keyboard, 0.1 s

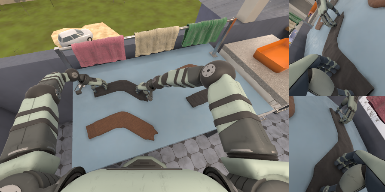R -12 662 435, 0 100 0, -84 0 54, 54, tips 13 6 105, 18 73 106, 3 73 105, -10 73 102. L -292 658 469, -1 100 4, -93 0 -36, 54, tips 13 -6 105, 18 -73 106, 3 -72 105, -10 -73 102. Base. Head 0 57. Camera 1478, 0 84 54, 100 0 0

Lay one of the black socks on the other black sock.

-
